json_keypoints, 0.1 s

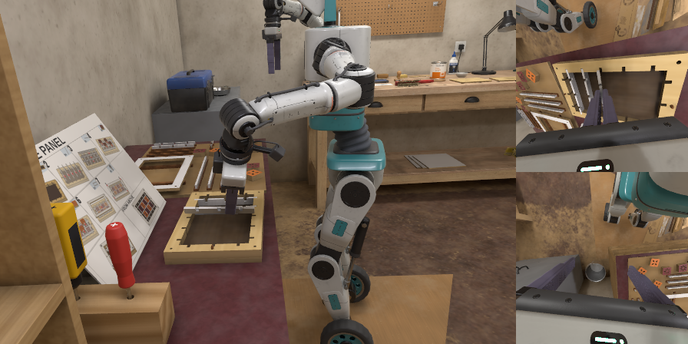R 310 -208 281, 0 0 -100, 0 100 0, 128. L 253 664 57, 25 -36 -90, -18 90 -41, 5. Base. Camera -19 1447 450, 23 -91 -35, -97 -23 -5
{"right": {"points": [309.7, -208.0, 401.2, 309.7, -282.0, 281.1, 309.7, -134.0, 281.2]}, "left": {"points": [223.1, 707.2, 164.8, 250.8, 675.6, 51.7, 255.3, 653.0, 62.0]}, "base": [0.0, 0.0, 0.000]}

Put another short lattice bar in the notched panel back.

{"left": {"points": [224.0, 706.2, 161.8, 252.1, 672.3, 49.7, 255.7, 654.1, 58.0]}}
